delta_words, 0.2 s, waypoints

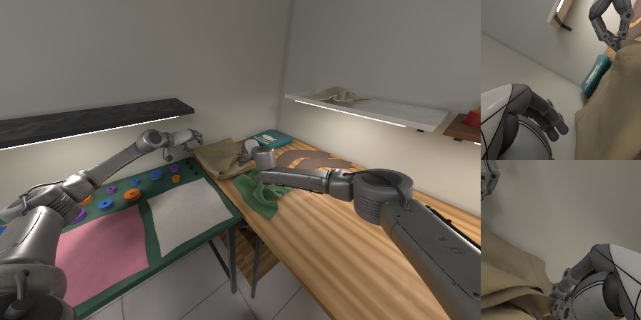R 27 428 699, -13 83 54, -20 -56 81, 0, tips 19 53 131, 27 62 137, 6 49 130, -11 51 132. L -233 392 729, 12 77 62, -75 49 -46, 45, tips 13 -20 134, 25 -81 135, 7 -81 136, -11 -82 131. Base. Head 15 33. Camera 498, 0 55 84, 100 0 0

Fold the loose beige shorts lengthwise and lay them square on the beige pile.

R right 4 down 1 near 4 tipaway 1t504531481i492470485m500498499r500501500 L right 0 open 1t500500500i500499500m500499500r500501501 B500500500
